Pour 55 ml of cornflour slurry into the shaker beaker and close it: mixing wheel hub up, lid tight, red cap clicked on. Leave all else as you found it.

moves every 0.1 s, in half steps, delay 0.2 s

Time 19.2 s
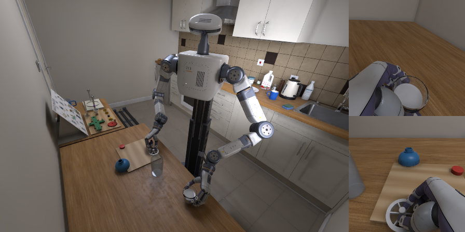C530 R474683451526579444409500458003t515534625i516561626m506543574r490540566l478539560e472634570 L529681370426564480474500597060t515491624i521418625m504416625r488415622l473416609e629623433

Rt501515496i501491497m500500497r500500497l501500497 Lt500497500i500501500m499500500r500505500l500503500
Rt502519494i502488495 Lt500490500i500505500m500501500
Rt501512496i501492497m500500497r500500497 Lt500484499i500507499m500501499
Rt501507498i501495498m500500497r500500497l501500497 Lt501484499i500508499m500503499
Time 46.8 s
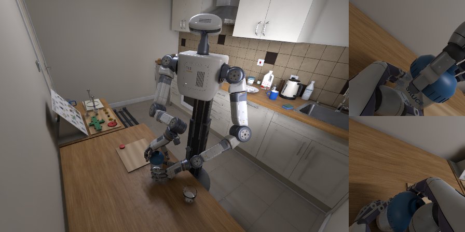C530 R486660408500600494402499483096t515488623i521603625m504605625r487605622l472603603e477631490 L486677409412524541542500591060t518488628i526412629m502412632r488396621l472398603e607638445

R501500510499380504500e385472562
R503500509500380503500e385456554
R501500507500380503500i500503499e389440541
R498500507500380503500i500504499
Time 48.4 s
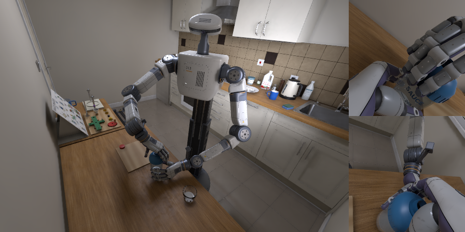C530 R483661412499600498600501501096t515489623i521605624m504605625r487605622l472603603e438601486 L485677409412525541542500591060t517488628i526412629m502412632r488396621l472398603e607638445

R499498496500448503500
hold
R497500503501498501500
hold
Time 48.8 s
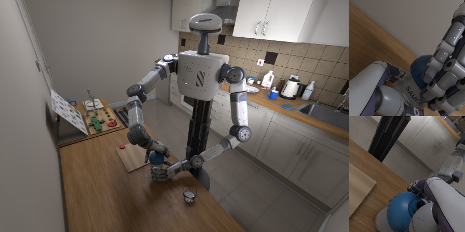C530 R483660410498600497580503560096t515489623i521605624m504605625r487605622l472603603e449594470 L486677409412524541542500591060t518488628i526412629m502412632r488396621l472398603e607638445

hold
hold
hold
hold
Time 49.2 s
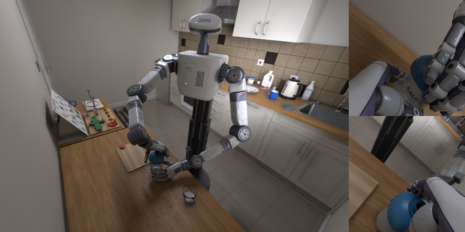C530 R482660411498600497580503561096t515489623i521605624m504605625r487605622l472603603e450594470 L485677409412525541542500591060t518488628i526412629m502412632r488396621l472398603e607638445

hold
hold
Rt500509501i500493501m500494500r500495500l500498501
Rt500510501i500491501
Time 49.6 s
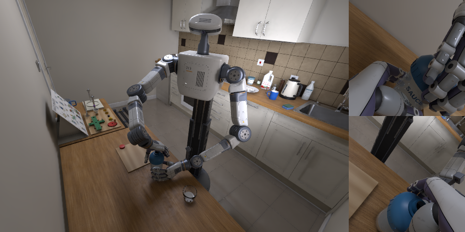C530 R483660411498600497580503560096t515489623i521605624m504605625r487605622l472603603e450594470 L486677409412525541542500591060t518488628i526412629m502412632r488396621l472398603e607638445

Rm500494500
Rt499506500i500494500m500494500r500495500
Rt499506500i500495500m500494500r500495500
Rt500507500i500495500m500495500r500495500
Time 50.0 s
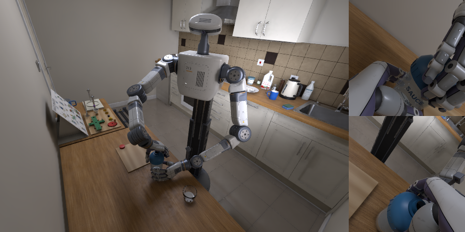C530 R483660411498600497580503560085t516498624i521596625m504599625r487601622l472601604e450594470 L486677409412525541542500591060t518488628i526412629m502412632r488396621l472398603e607638445

Rt500507500i500501500m500499500r500495500l500503499
Rt500511501i500494501m500497501r500492500
Rt501531498i500483501m500491500l500501499
Rt503547490i499471499m500484499l501497501
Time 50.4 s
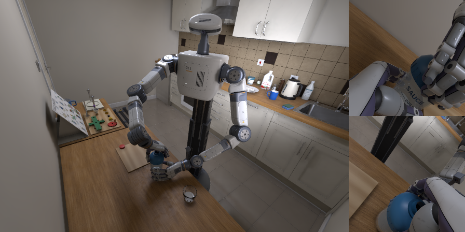C530 R483660411498600497580503560077t515503624i521593625m504595625r487595622l472602603e450594470 L485677409412525541542500591060t518487628i526412629m502412632r488396621l472398603e607638445

R500500500500508500500t504552486i499469497m501483498r501493500l500497502
R503502503499544499500l500496502
R504502504499588496500i499469497m501482498r501492500l500496502
R504502507500614494500l500498501e421530594
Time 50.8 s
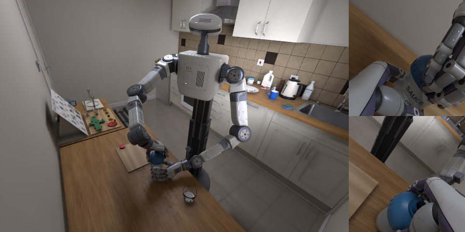C530 R483660411497600497580504559072t515507625i521593625m503595625r487591622l473599605e449594470 L486677409412525541543500591060t518487628i526412629m502412632r488396621l472398603e607638445

R504502507499618493500l500499501e427524597
R506502503499614493500l500498501e438518591
R507502502500610494500
R507502502499602496500e467518569
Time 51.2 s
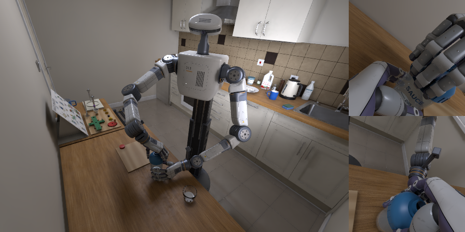C530 R483660412498600498600502497072t515506625i522592625m504595625r487591622l472596607e437599485 L485677409412525541543500590060t518487628i526412629m502412632r488396621l472398603e607638444

R507502502499594496500l500498501
R506502500499590496500
R507502499499590496500l500497501
R507502496499592496500
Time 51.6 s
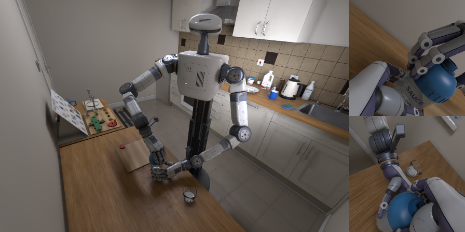C530 R485661412500600498574499433072t515507625i522592625m504595625r487591622l472594608e429602499 L485677409412524542543500590060t518487628i526412629m502412632r488396621l472398603e607638444

R506502494500598494500
R506502494500608494500l500496501
R504502493500618497500
R503502492500620497500
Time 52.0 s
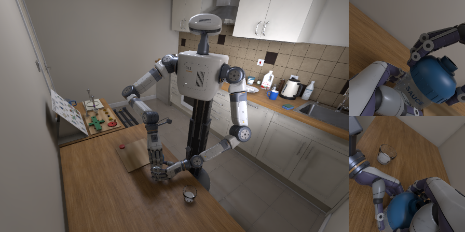C530 R486661411502600497521496402072t515507625i522592625m504595625r487591622l472591609e433611505 L486677409412525541543500590060t517488628i526412629m502412632r488396621l472398603e607638445

R500502492501620496500l500501500
R499502493501622496500e612544444
R497502494501624496500
R497502494501622496500l500498500
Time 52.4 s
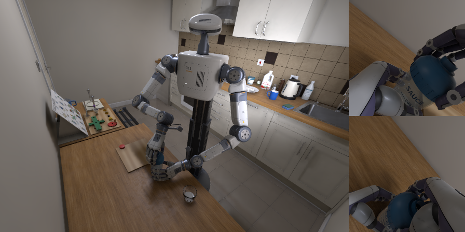C530 R486661409503600494445497416072t515506625i522592625m504595625r487591622l472587610e450625501 L486677409412525541543500590060t518487628i526412629m502412632r488396621l472398603e607638444

R500502497503600497500e596502443
R503502500503556500500
R501502501503520500500l500503500
hold
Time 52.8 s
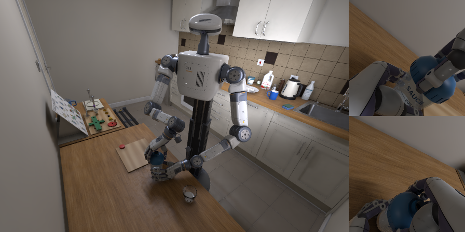C530 R485661408501600493402500480072t515506625i522592625m504595625r487591622l472587610e471629489 L486677409412525541543500590060t518487628i526412629m502412632r488396621l472398603e607638444

hold
Rt502542492i498475499m501486499r501494500l500499500
Rt500517499i499490500m500495500r500498500l500499500
Rt500499500i500501500m500501500r500501500l500501500
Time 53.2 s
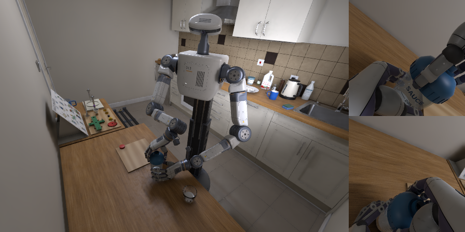C530 R485661408500600493401499489072t515507625i522592625m504595625r487591622l472590609e474628487 L486677409412525541543500590060t517488628i526412629m502412632r488396621l472398603e607638445

Rt500497500i500503500m500503500r500503500
Rt500495499i500504500m500504500r500505500l500504499
Rt500481497i500509499m500511500r500513500l500510496
R500500500i499509499r500511500l501509496
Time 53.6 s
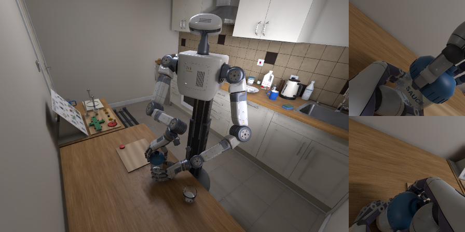C530 R486661408500600494401499489077t515504625i522595625m504597625r487592622l472590609e474628487 L486677409412525541543500590060t518488628i526412629m502412632r488396621l472398603e607638445

Rt500488499m500506500r500508500l500509496
Rt500498500l500506497
Rt500502501i500499500m500499500
Rm500498500
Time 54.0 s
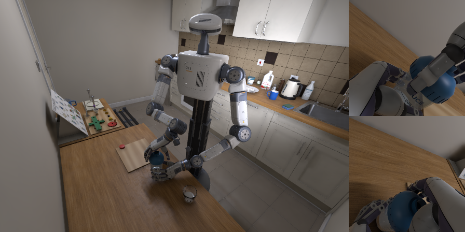C530 R486661408500600494401500489096t515486622i521605624m504607625r487605622l473599605e474628487 L486677409412524541542500591060t518488628i526412629m502412632r488396621l472398603e607638445

Rm500498500
hold
Rt500501500
hold
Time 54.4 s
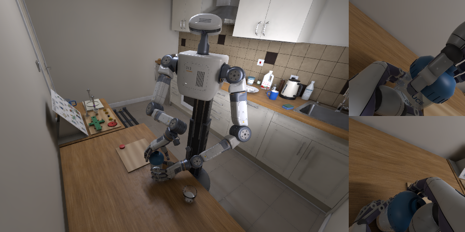C530 R486661408500600494401500489096t515488623i521604624m504606625r487605622l472603603e474628487 L486677409412525541542500591060t518488628i526412629m502412632r488396621l472398603e607638445

hold
hold
hold
R500500500500496500500
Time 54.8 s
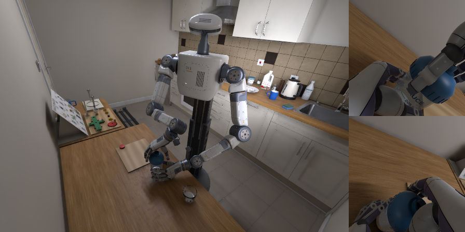C530 R486661408500600494401500489096t515489623i521604624m504605625r487605622l472603603e474628487 L486677409412525541542500591060t518488628i526412629m502412632r488396621l472398603e607638445

R501500501499462501500
R503500503500422503500
R501500507500396506500e400492555
R501500507501390504500
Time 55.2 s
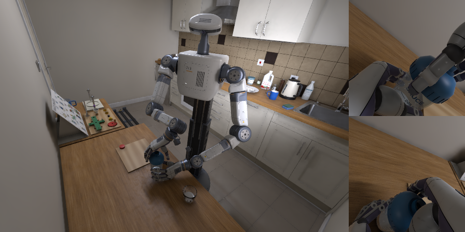C530 R486661408501600494402499480096t515489623i521604624m504605625r487605622l472603603e472629489 L486677409412524541542500591060t518488628i526412629m502412632r488396621l472398603e607638445

R501500507501388504500
R503500509500388503500e397456552
R500500508500386503500e399442542
R498500507500388503500
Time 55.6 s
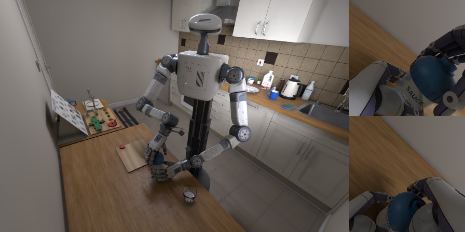C530 R486661409501600496440497420096t515489623i521604624m504605625r487605622l472603603e453626499 L485677409412525541542500591060t518487628i526412629m502412632r488396621l472398603e607638445

R496500507500390503500
R494500506500396503500
R494498503500402503500
R494498500500408500500
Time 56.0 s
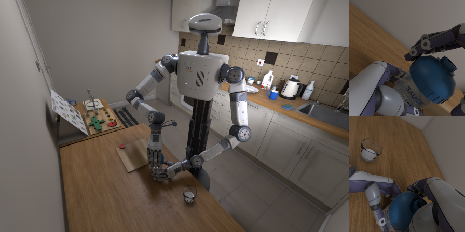C530 R486661411501600497512497401096t515489623i521604624m504605625r487605622l472603603e435614505 L485677409412525541542500591060t518487628i526412629m502412632r488396621l472398603e607638445

R493498498500414500500e484442460
R493498498500412503500
R494498497500410503500
R496500499500402503500
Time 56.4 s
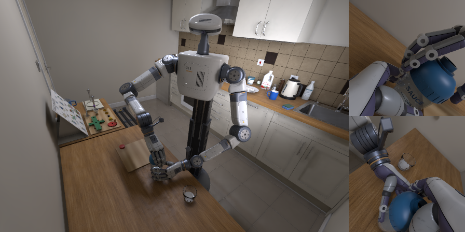C530 R485661412500600498569498427096t515489623i521604624m504605625r487605622l472603603e428601500 L486677409412525541542500591060t518487628i526412629m502412632r488396621l472398603e607638445

R494498497500394503500
R497498497500418503500
R499498499501460501500
R499500501501490501500
